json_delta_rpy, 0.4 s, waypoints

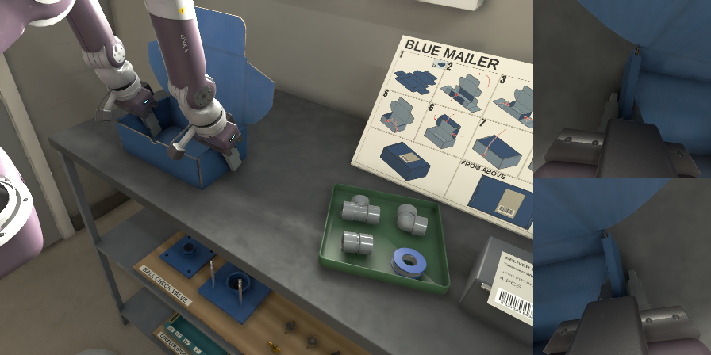R 528 -109 25, 40 0 -92, 1 -100 0, 24. L 512 132 23, 35 0 -94, 3 -100 1, 17. Base. Camera 27 -559 505, 65 45 -62, 59 -80 4

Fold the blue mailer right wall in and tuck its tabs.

{"right": {"position": {"x": 0.7, "y": -6.2, "z": -16.9}, "rotation": {"roll": -0.2, "pitch": -1.0, "yaw": 0.0}, "grip": 0.17}, "left": {"position": {"x": 0.1, "y": -0.3, "z": -8.7}, "rotation": {"roll": 0.1, "pitch": -1.4, "yaw": -0.4}}, "base": {"forward": 0.1, "left": 0.0, "turn_left": 0.0}}
